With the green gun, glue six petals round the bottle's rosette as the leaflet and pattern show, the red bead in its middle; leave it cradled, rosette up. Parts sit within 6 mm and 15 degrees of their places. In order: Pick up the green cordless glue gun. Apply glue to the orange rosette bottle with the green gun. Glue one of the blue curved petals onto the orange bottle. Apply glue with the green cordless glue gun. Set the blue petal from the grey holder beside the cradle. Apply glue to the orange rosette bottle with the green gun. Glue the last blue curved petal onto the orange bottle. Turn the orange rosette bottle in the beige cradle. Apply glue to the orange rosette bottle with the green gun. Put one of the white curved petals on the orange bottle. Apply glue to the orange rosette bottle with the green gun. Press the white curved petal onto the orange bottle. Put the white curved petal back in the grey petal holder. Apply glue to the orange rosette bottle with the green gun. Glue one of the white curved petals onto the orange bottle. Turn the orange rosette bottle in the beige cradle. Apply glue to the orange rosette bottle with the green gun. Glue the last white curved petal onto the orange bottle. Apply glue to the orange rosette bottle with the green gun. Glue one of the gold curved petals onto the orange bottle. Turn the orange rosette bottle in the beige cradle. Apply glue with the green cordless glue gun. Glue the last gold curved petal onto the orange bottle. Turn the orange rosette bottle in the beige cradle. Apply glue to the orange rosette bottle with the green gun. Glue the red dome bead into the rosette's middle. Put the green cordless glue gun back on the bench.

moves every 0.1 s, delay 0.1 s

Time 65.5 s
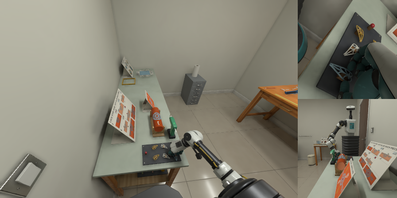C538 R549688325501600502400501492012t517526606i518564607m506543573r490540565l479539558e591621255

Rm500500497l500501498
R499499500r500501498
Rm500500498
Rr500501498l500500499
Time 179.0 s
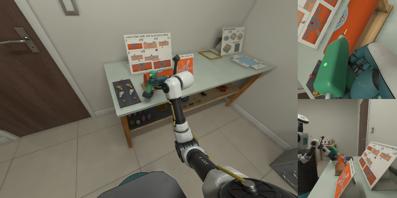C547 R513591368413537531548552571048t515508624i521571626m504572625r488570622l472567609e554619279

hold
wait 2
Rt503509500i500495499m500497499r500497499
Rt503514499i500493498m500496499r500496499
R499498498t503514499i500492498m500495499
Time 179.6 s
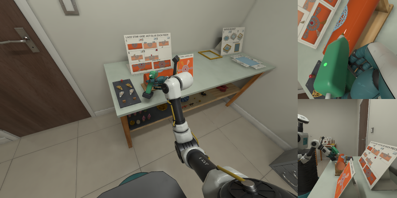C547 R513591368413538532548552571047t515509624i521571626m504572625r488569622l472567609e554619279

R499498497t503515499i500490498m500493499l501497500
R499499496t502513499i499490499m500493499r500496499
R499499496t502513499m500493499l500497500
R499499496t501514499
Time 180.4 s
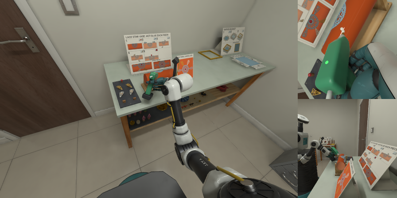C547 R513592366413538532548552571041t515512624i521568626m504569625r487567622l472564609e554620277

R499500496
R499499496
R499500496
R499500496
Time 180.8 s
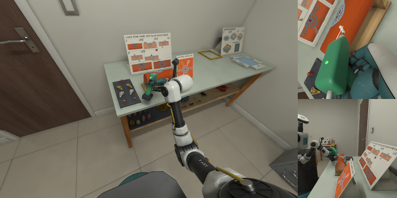C547 R513593365413537532548552571041t515512624i521568626m504569625r487567622l472564609e554621276

R499500496
R499500496
R499500496
R499500496
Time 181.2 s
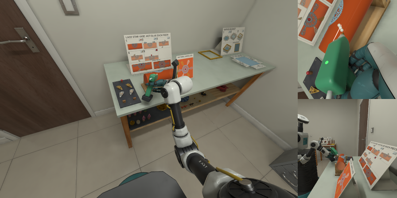C547 R512594364413538532548552571041t515512624i521568626m504569625r487567622l472564609e554621275

hold
R499499498
hold
Rt500515498m501494498
hold
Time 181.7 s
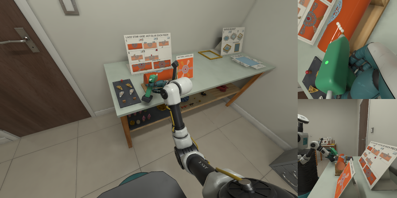C547 R512595363413538532548552571041t515512624i521568626m504569625r487567622l472564609e554622274

hold
hold
hold
R498497498
hold
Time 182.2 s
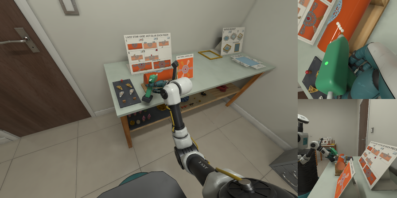C547 R512595363413538532548552571041t514512624i521567626m504569625r487567622l472564609e554622274

hold
R500498499t502515499r501497499
hold
hold
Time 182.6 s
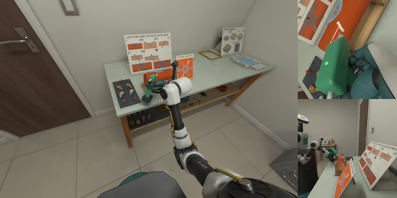C547 R512595363413537532548552571041t514512624i521567626m504569625r487567622l472564609e553622274

Rt501508500i500496499m500497499r500498500
R499496497t499500500i499500500m500500501r499500500
R500493495t500498500i500502500m500502500r500502500l500502500
R502489493500501500500t500496500i500504500m500504500r500504500l500505500
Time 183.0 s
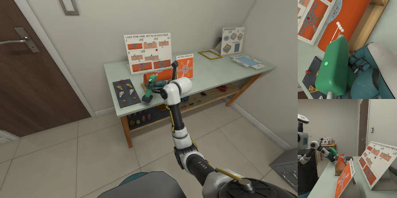C547 R512595363413538532548552571043t514511625i521568626m504569626r487568622l472564609e553622274

R511488496502504498500t501498500i500503500m500503499r500504500l500505500
R520489502504509496500
R534494511505515493500i500500499m500500499r500500499
R544498519507519492500
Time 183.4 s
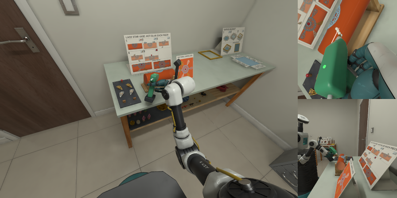C547 R516592363416539537553549569053t513507624i521574626m504575626r487574622l472569609e555622274

R551501524508521490500t502500499r501499499
R554502525509522489500t502507500l500512500
R554502525509522489500
R554503525509522489500t501504501i500499500r501500500l501502500
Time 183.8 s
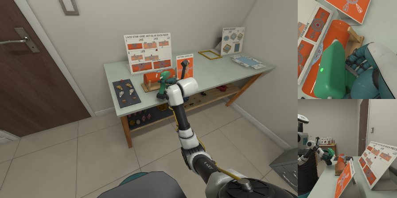C547 R536593372434543562575535556052t514507624i521574625m504575625r487574621l472572609e562621273

R555503525509522488500i500498500l501493500
R553503523509521488500t501502500
R548505521508519489500
R541507517507516490500
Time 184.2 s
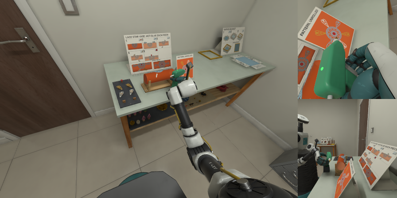C547 R559595383462543582593516534051t514509625i521574625m504576625r487575622l473572609e568620272

R528511511504511493500
R515513506502506496500
R506510502501503498500
R502508499t499503500i500499500
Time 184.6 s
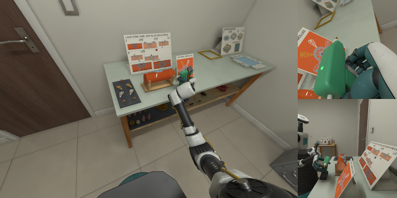C547 R572599389480540589598504520051t515508624i521574626m504575625r488575622l473571609e570619272

Rt499500500i500501500m500501500
Rt500497500i500503500m500502500r500502500l500501500
Rt500495500i500505500m500504500r500504500l500504500
Rt500493500i500506500m500506500r500506500l500506500
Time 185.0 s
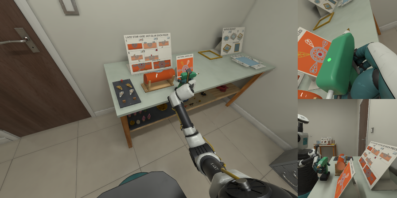C547 R573601389481540590598504519050t514510624i521574625m504575625r488574622l473571609e570620271

Rt500489500i500516500m500515500r500516500l500518499
Rt501492500l500516499
hold
hold
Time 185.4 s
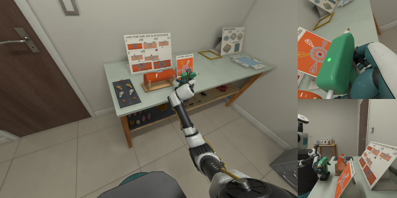C547 R573601389481540590598504519075t514499624i521589626m504589625r488589622l473588609e570620272

Rl500503499
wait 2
R500497497
R501497493
R502495489
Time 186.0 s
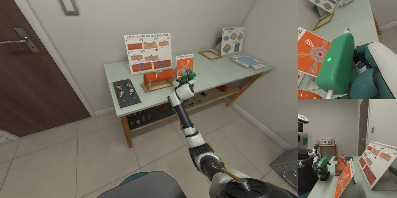C547 R573601389481540590598504519078t515498624i521591625m504591625r488592622l473593608e570620271

R504492482t500502500
R504487477t500504500
R504486477t500504500
R503487482
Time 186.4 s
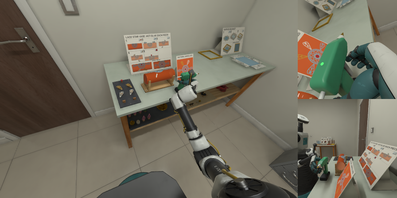C547 R574599383481540590598504519077t515500624i521591625m504591625r488592622l473593608e575620267

R501491490
hold
hold
hold
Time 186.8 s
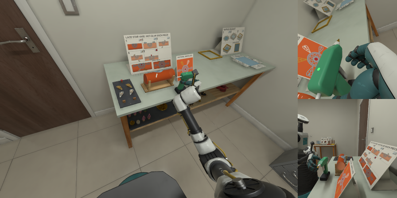C547 R575596378481540590598504519074t515502624i521591625m504591625r488592622l473593608e579619265

Ri500501500m500499500
Rt500497500i499504500m500488498r500493499l500498501
Rt500491500i497509500m500468484r500469490l502482503
Rt500488499i495512498m502456461r502451467l506455492
Rt500489499i496509498m502468455r502459451l507447466
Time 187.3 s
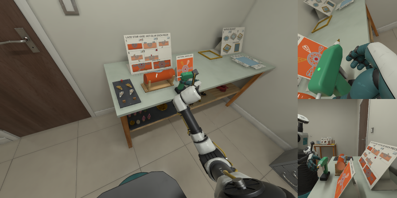C547 R575596378481540590598504519073t515499624i520596626m504576621r488580619l473588609e579619265

Rm502486468l503468453
Rl501491464
Ri499501500m500499496
Rr500500498l501500496
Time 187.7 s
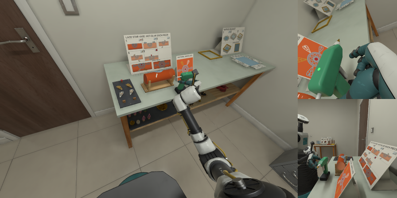C547 R575596378481540590598504519072t515488623i516605624m506544576r490539571l478538566e579619265

R497496498499499499500t499514501i499484501r500501495l500501496
R492492495495497498500t500516500i500488502l500501497
R484486489489493496500t500514498i500488500
R471478482481487492500t500510493i500489489
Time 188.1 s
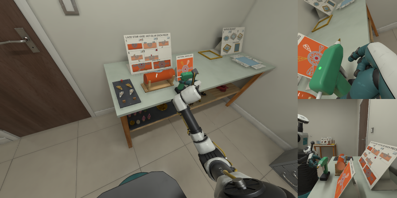C547 R574595378480543588598503521054t515499624i515593625m506544575r490540567l478539560e579619266

R458472478476479488500t500512485i500488485
R446470479476470486500t501510485i501489484
R438476484479463485500t501511490i501491492
R434487491483458485500t500507495i501493495m500500499l501500499
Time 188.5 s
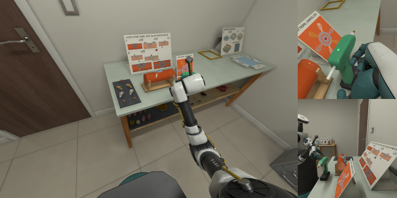C547 R558587370468569565589499545032t516514611i515579611m506544575r490540566l478539560e568616278

R433499497487454484500t500502499i500497499l501500500
R434509500491451484500t501505498i501495498m500500499l500500499
R436514500494449484500t501500500i500500501l500500501
R436513499498448484500t501504499i501495499r500500499l500500499
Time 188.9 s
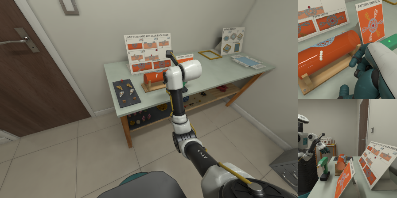C547 R532587367457587526547497588022t516520606i517572607m506544574r490540566l479539559e549612288

R435511499501447484500t500499500i500502501m500500501r500500501l500500501
R435512500503447486500
R434516502504447487500r500500501
R433520503504447488500t500499501l501500500
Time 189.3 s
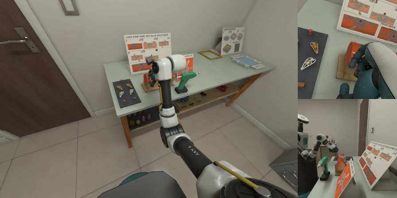C547 R507593366470595496476496597020t517522606i517572607m506544574r490540566l478539560e534607292

R433523504504448490500
R435524503505450492500
R441524503506454494500
R449525501507461496500
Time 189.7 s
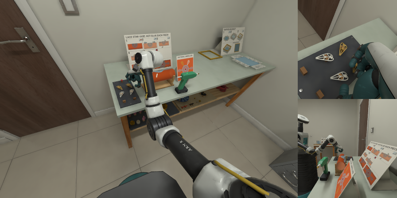C547 R482602367491599487418500557022t517521607i517573607m506544575r490540567l479539560e519596296

R459526500506469497500
R474522499504480499500
R488515499503490500500
R497508499
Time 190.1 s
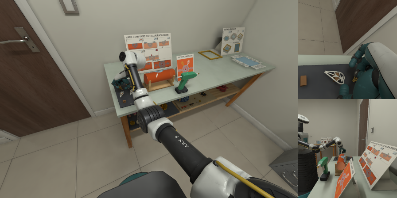C547 R466611368501600492401502515022t517521607i517573607m506544575r490540567l479539560e510585299

hold
hold
hold
hold
hold
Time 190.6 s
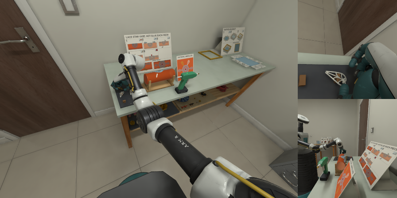C547 R465614368500600493401501513022t517521607i517573607m506544575r490540567l479539560e510586298

hold
R500499499
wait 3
R500501498
R500505498501500501500t500501500
R500510497502499502500t500503499i500498499m500500498r500500498l500500499
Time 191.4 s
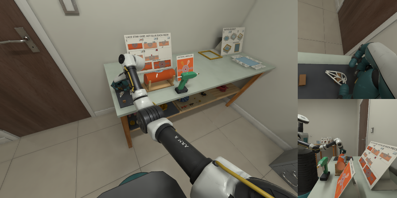C547 R465614368500600493401501513022t517521607i517573607m506544575r490540567l479539560e510586298

R500512497t500502500i500497500m500500499r500500499l500499500
R500511498t500502500i500498500m500500499l500500499
R500507499t500501500i500499500m500500498r500501498l500500498
Rt500500499i500499500m500500501r500501500l500501500
